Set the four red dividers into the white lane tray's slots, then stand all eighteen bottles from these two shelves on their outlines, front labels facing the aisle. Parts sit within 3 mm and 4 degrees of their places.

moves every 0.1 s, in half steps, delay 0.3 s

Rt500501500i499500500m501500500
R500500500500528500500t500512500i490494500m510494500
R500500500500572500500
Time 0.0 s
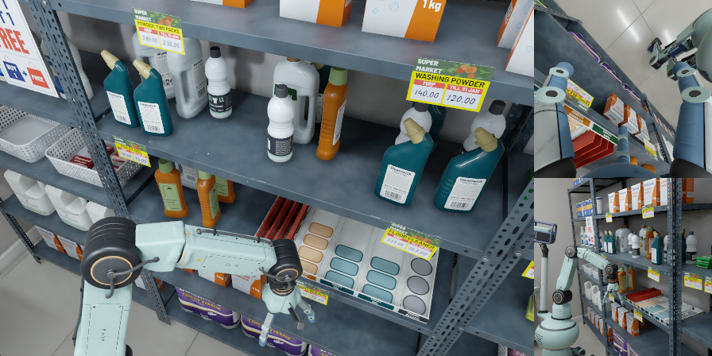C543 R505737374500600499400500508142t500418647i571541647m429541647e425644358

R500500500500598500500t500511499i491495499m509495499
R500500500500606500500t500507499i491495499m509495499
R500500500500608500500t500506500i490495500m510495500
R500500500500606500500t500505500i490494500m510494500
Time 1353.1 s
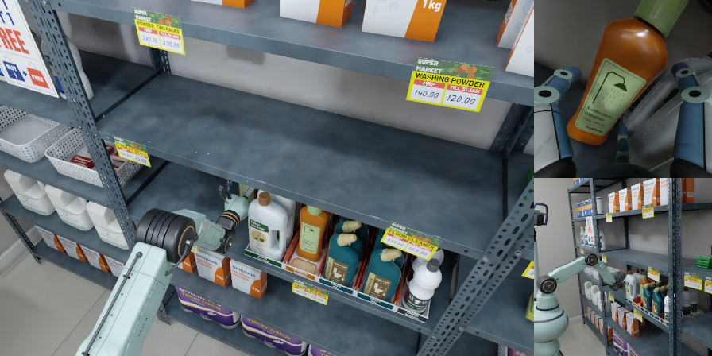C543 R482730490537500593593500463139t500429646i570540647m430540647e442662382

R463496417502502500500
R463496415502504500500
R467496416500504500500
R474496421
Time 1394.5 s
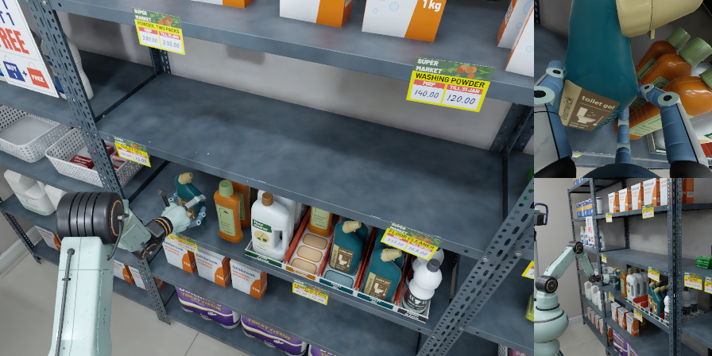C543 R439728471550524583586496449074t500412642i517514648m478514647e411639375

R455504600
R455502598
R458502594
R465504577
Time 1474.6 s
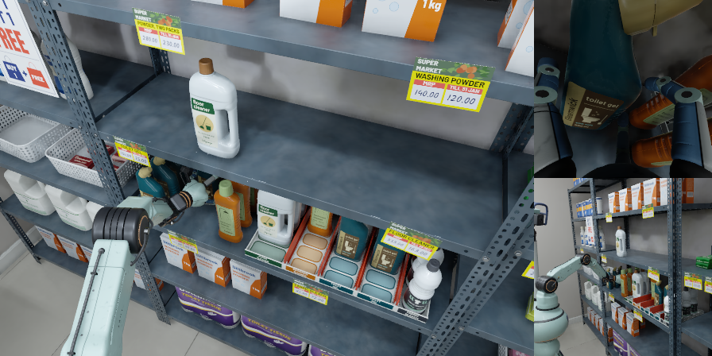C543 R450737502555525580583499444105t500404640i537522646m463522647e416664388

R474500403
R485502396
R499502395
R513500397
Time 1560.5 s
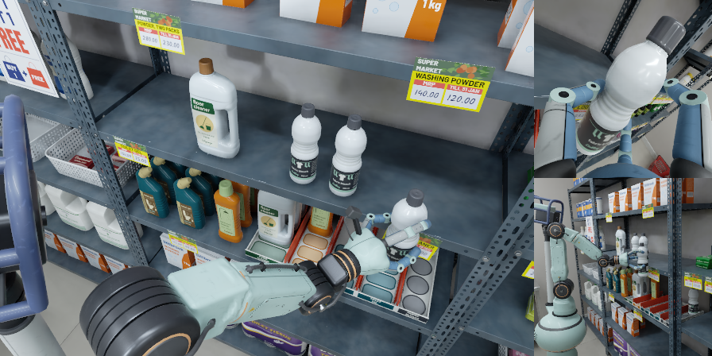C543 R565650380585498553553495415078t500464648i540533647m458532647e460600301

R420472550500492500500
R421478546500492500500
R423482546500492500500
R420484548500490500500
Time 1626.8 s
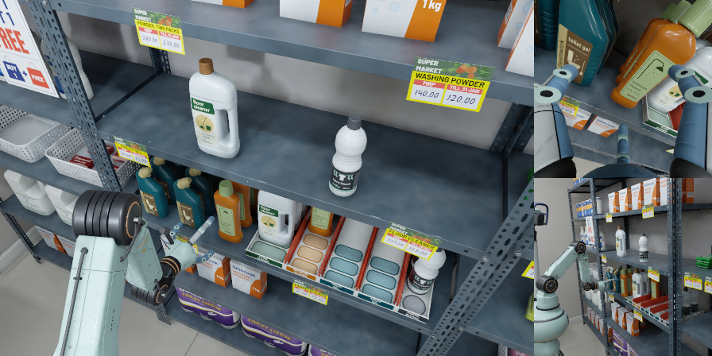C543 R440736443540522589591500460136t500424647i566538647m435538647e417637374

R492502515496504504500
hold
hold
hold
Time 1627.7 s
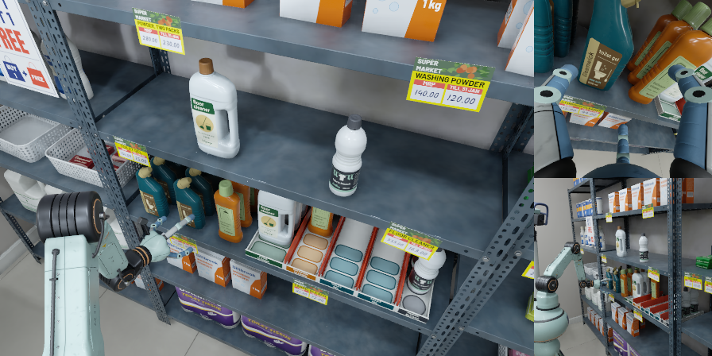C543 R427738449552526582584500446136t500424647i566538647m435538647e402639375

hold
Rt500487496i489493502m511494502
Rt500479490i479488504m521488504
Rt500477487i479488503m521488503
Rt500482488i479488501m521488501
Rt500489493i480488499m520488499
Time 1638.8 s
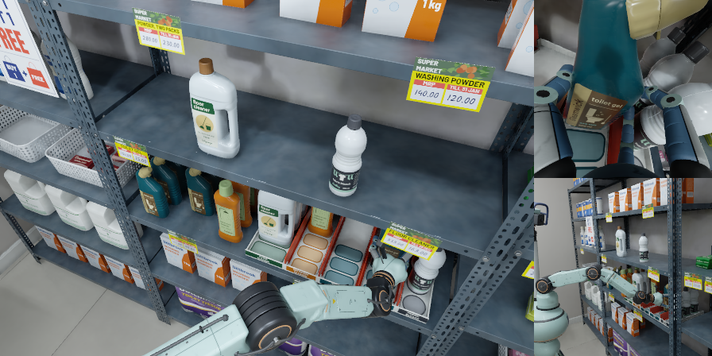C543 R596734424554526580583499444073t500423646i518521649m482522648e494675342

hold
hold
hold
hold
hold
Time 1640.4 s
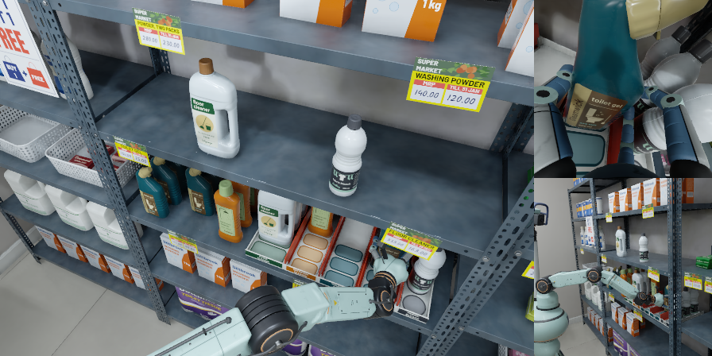C543 R597736425553525581584499446073t500423646i518521649m482522648e495678342

Rt500494500m487506500
Ri515507501m487505500
R500504500t500493498i516508500m486507499
Rt500490497i510505500m495503500
Rt500489495i504503499m499501500
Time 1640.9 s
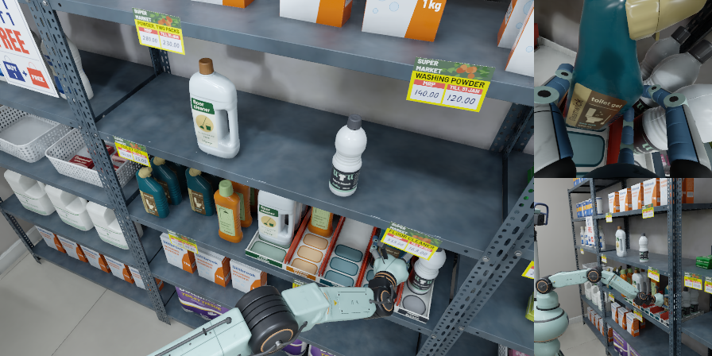C543 R597735425553525581584499446086t500419646i526525649m475526648e495678342

Rt500490495i502497499m501496500
Rt500496497i502495498m499494499
Rt500499500i503494499m498493499
Rt500502501i503496499m498495499
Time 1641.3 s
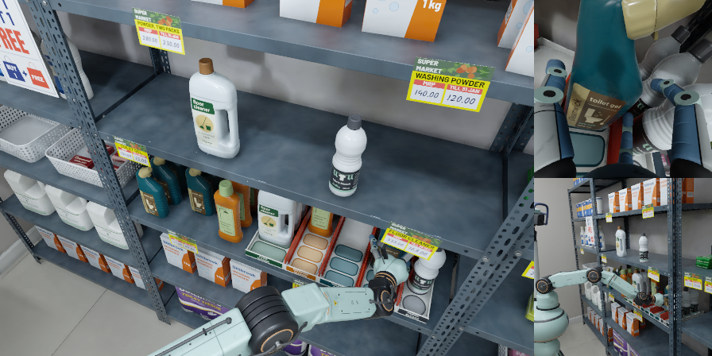C543 R597736425553525581584499446110t500408643i539532649m465531648e495678342

Rt500503501i502498499m498497499
Rt500503501i501499499m498498499
R498500498m497497499
R499496488m497496499
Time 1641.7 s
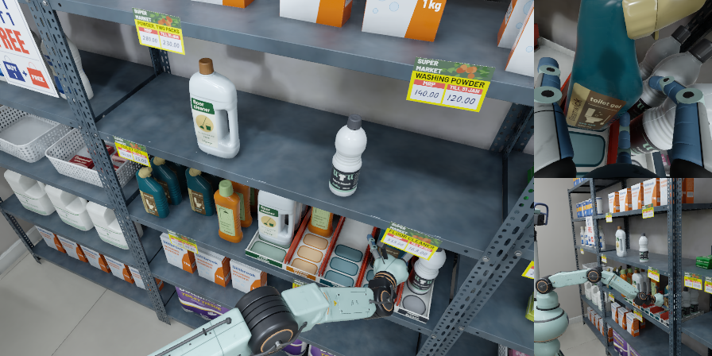C543 R597736425553525581584499446109t500404641i541526648m464524647e495678342

R499494476m497496499
R492494467m500499500
R484498464m501502501
R483498470t500499500m502502501
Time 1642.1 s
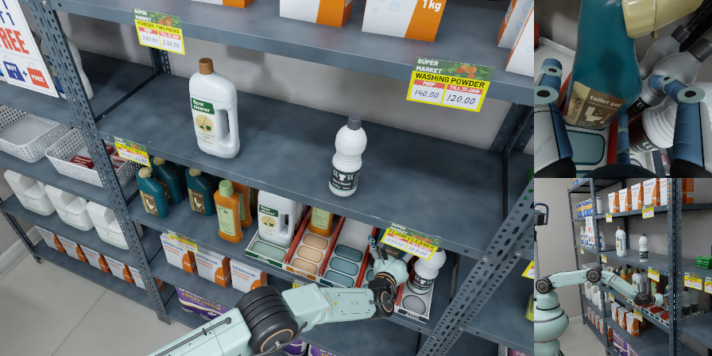C543 R597735424553525581584499446108t500407641i542525647m462521646e495677342

R486500480
R493500489m501501500
hold
Rt500501500
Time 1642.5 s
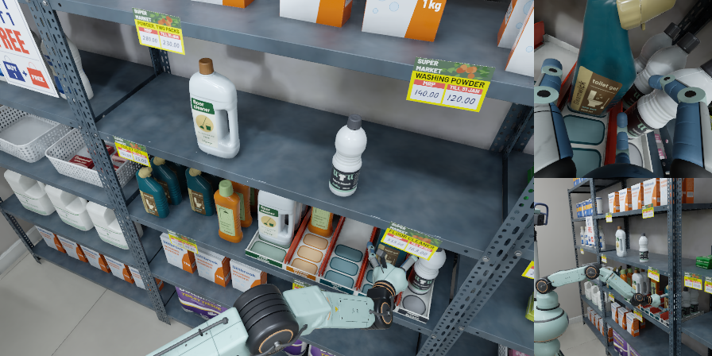C543 R594735417553525581584499446108t500407641i542525647m462521647e495670339

hold
hold
hold
hold
hold
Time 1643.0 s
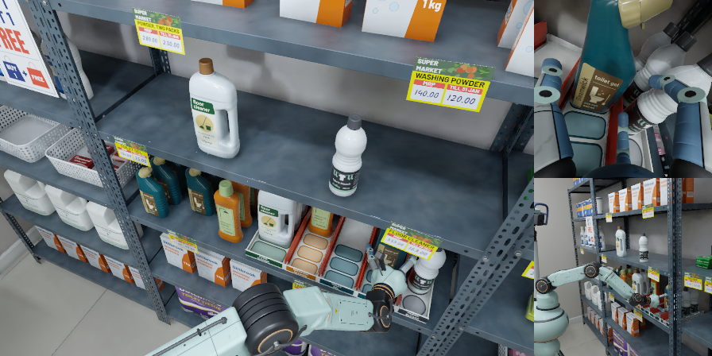C543 R593735416553525581584499446107t500407641i542525647m463522647e495669339

hold
R500502500
hold
R502500502
hold
R500500500
R496500500
R477500504
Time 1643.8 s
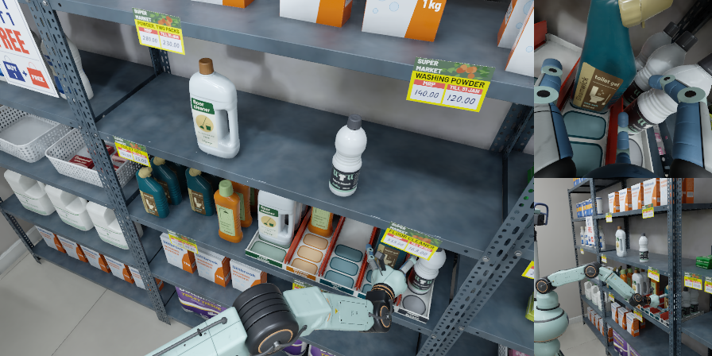C543 R593735416553525581584499446107t500407641i542525647m463522647e495669339

R453498509
R426496512
R408496516
R404496518
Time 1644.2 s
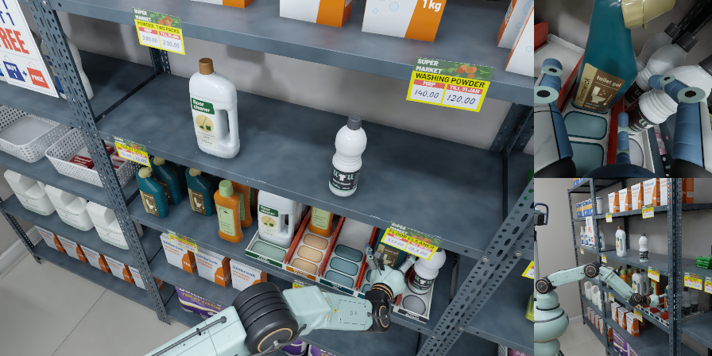C543 R591735416553525581584499446107t500407641i542525647m463522647e494667339

R405498518
R410500516
R410500516
R403502520
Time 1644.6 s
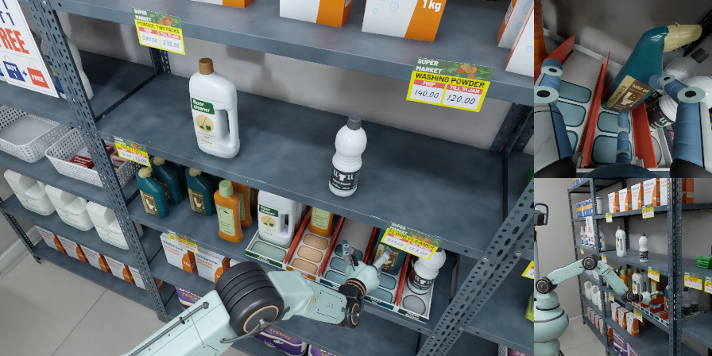C543 R572734420553525581584499446107t500407641i542525647m463522647e487655343

R397502521500498500500
R399502519
R402502517
R402504517
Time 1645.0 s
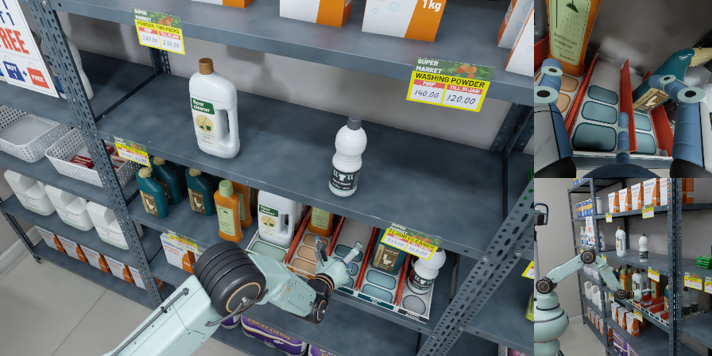C543 R552734423553525581584499446107t500407641i542525647m463522647e478646348

R399504519500498502500
R399504519
R399502519
R404502518
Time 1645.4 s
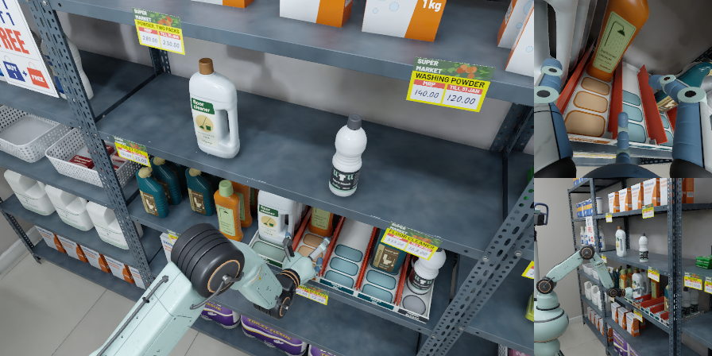C543 R529735428552525582584499446107t500407641i542525647m463522647e468641354

R412502516
R407504518
R399504523
R398504527
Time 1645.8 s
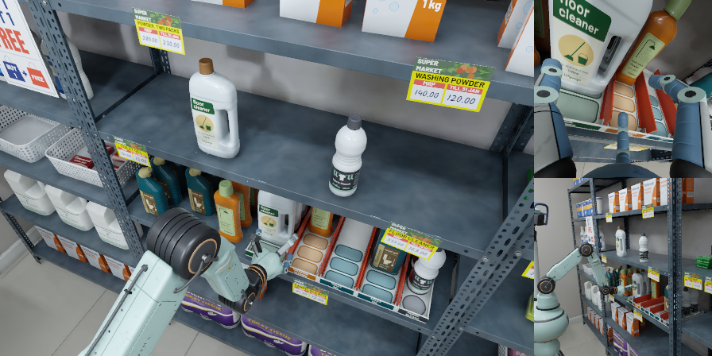C543 R507735432551525582585500447107t500407641i542525647m463522647e457637360

R400504529
R402502532
R402502535500502500500
R399502541
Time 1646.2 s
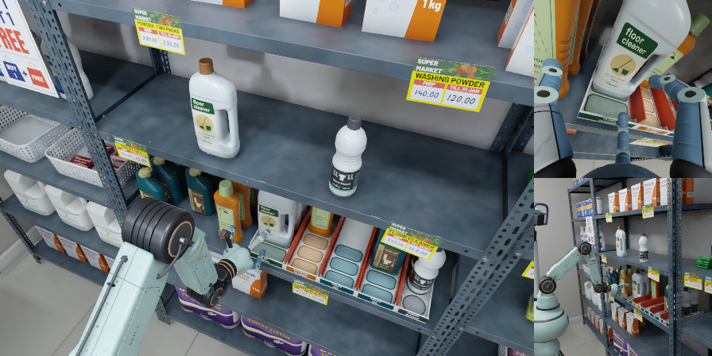C543 R486736437551525582585500447107t500407641i542525647m463522647e444636367

R401504543
R403504544500502500500
R404502546
R410502550
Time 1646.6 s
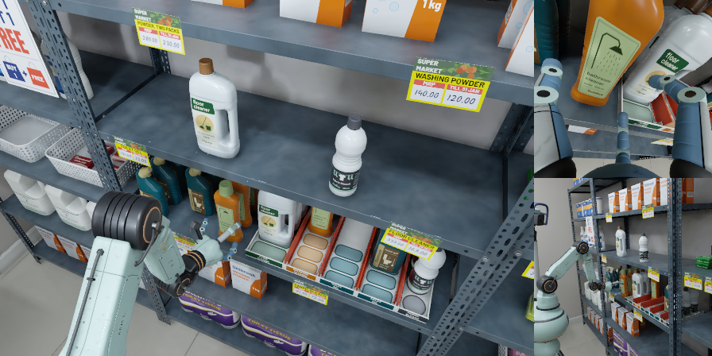C543 R463736445552525582584500446107t500407641i542525647m463522647e428637373

R420502554500502500500
R446502550498502502500
R471500541
R490500521
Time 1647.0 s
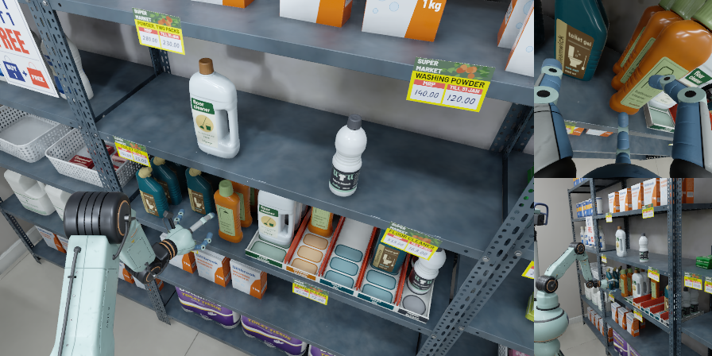C543 R442737455553525581584500445107t500407641i542525647m463522647e413640376

R497500506
hold
hold
Rt500502501i492495500m508495500
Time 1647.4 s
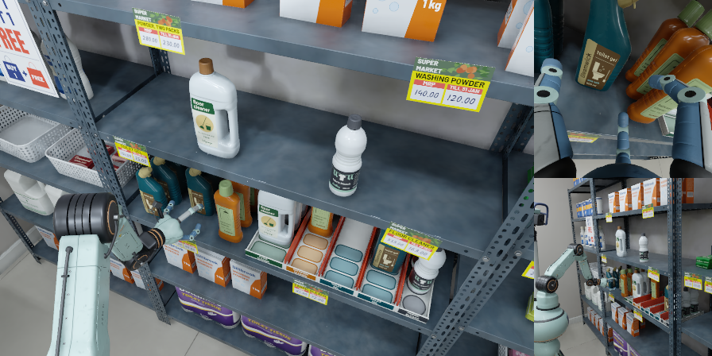C543 R435737464554526580583500444107t500407641i542525647m463522647e407643378

Rt500488492i488492501m512493501
Rt500481486i488492501m512493501
Rt500482486i488493500m512493500
Rt500488490i487493499m510494499
Ri489494499
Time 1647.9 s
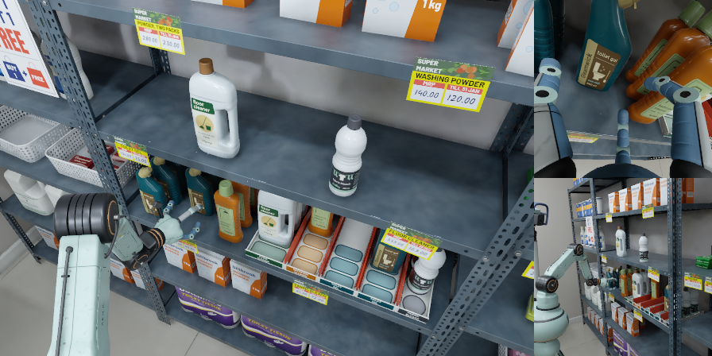C543 R435737464553526580583500445099t500401638i534520647m470517647e407643378

hold
Rt500501500
Ri498499500
Rt500500499
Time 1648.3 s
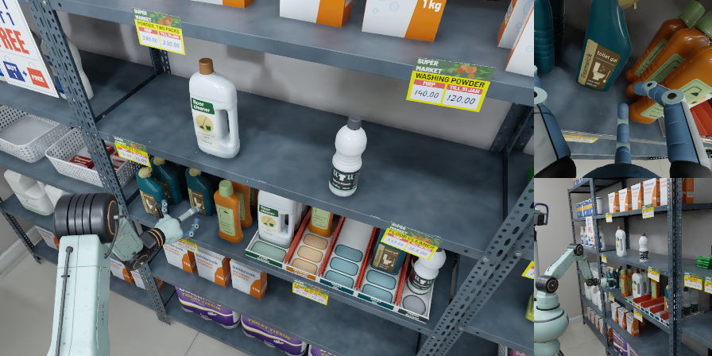C543 R435737464553526581583501445091t500385625i521512647m481511647e407643378

Rt500497498
Rt500496497
R502500504t500497498
R508500517t500501501
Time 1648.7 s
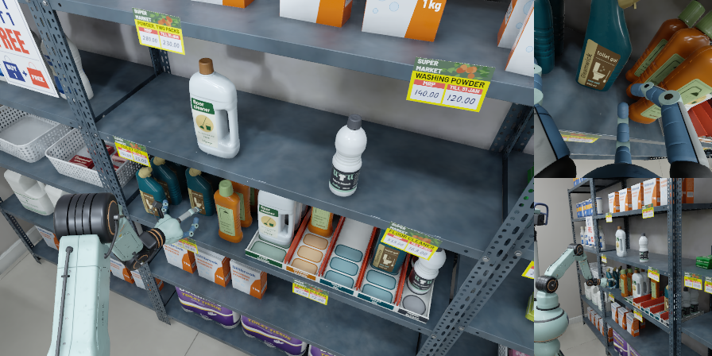C543 R435737464553526581583501445086t500389628i518511647m482510647e407643378

R519500530
R525500543
R529500549500498500500
R529498549t500499499
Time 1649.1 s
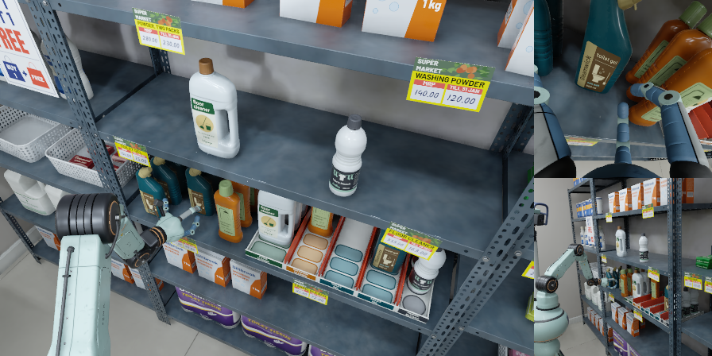C543 R436737467553526580583501445088t500385625i518511647m482510647e408643378

R527498545
R526500541
R524500539
R521500532
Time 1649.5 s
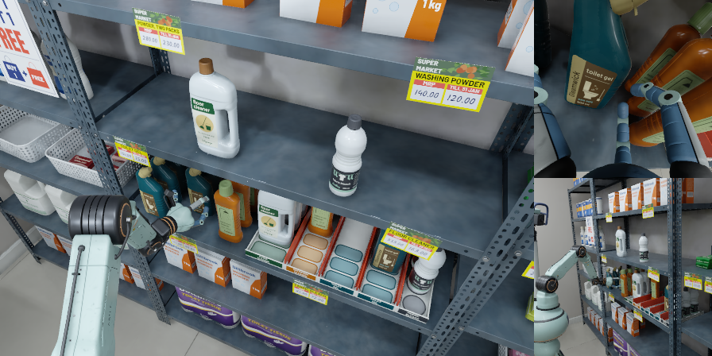C543 R442737477553526581584500445088t500385625i518511647m482510647e412647381

R517500524t500501500
R511500513
R504500504t500500499
Rt500497498
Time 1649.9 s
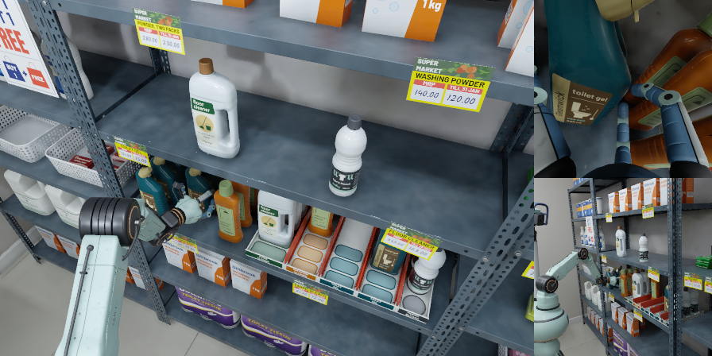C543 R447737485553526581584500445089t500385625i518511647m482510647e415651383

Rt500497498
Rt500518514
Rt500528519
Rt500529518
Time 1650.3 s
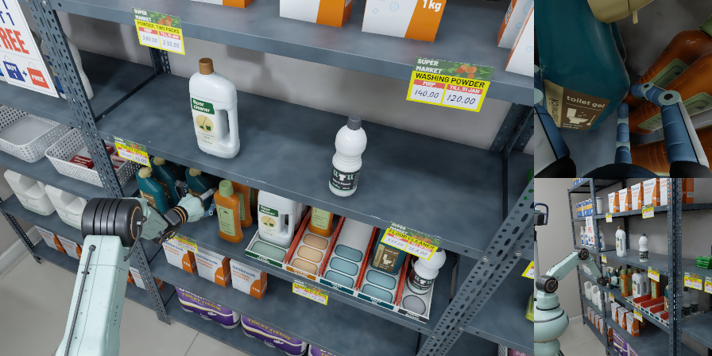C543 R448737486553526581584500445088t500385625i518511647m482510647e416652383

Rt500534514
Rt500538511i500498499m500496499
Rt500539509i500494498m500490498
Rt500538506i499486497m501481496
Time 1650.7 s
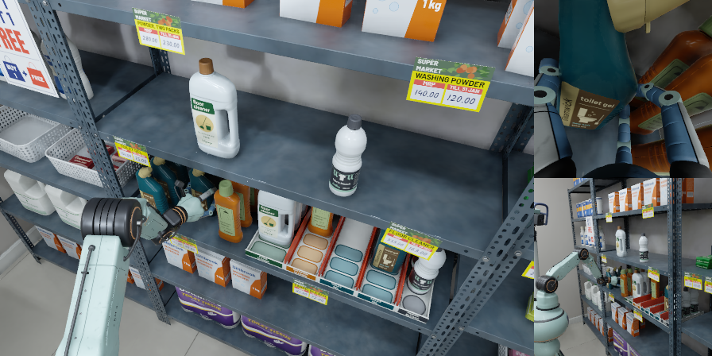C543 R448737486553526581584500445076t500407641i518513647m482514647e416652383

Rt500538504i496480495m506478494
Ri493478494m507477494
Rt500535504
hold
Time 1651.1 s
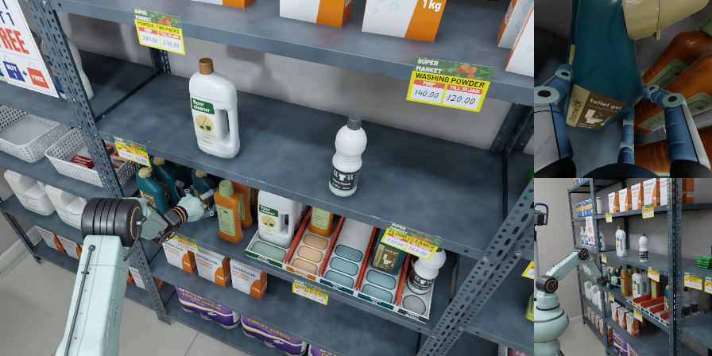C543 R448737486553526581584500445075t500421646i519521648m482522648e416652383

hold
R500498500
R500494500
R500488500
R500480500
R500472500
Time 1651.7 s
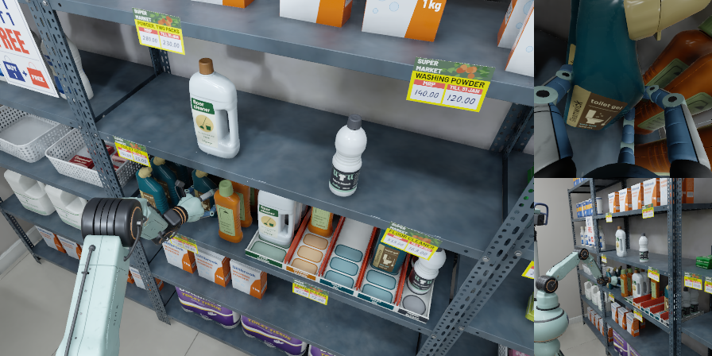C543 R448737486553526581584500445074t500423646i519521648m482523648e416652383

R500470500
R500478500
hold
hold
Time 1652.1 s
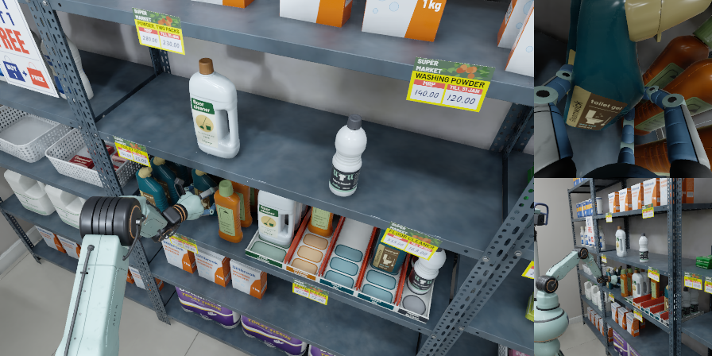C543 R448734486553526581584500445074t500423646i518522648m482523648e416649382

R498498500502500502500
hold
hold
R495494475
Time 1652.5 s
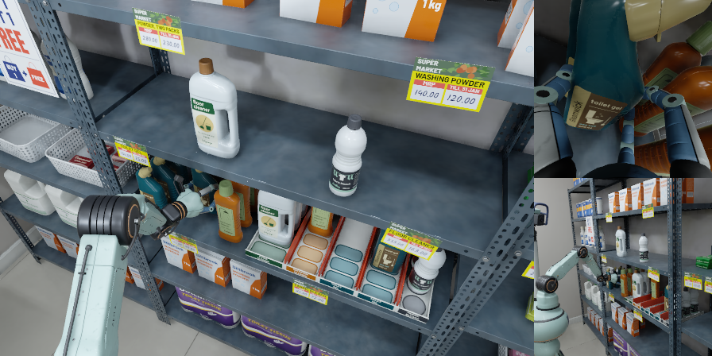C543 R448731486553526581584500445074t500423646i518522648m482523648e416648381

R488492448
R482490424
R484490408
R493488399500498500500
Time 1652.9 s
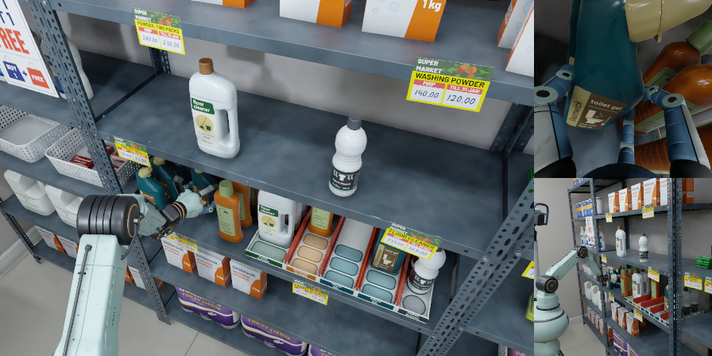C543 R448731484553526581584501445074t500423646i518522648m482523648e416647380

R505488400
R526488410
R545488420
R566486431
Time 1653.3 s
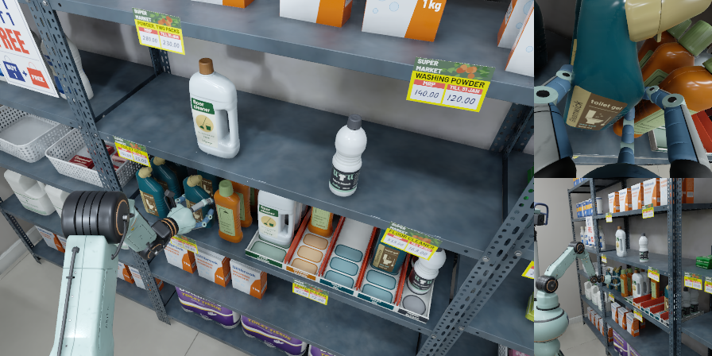C543 R444729465552526582584501446074t500423646i518522648m481523648e414637374

R581484440
R592484448
R597484456
R600482465
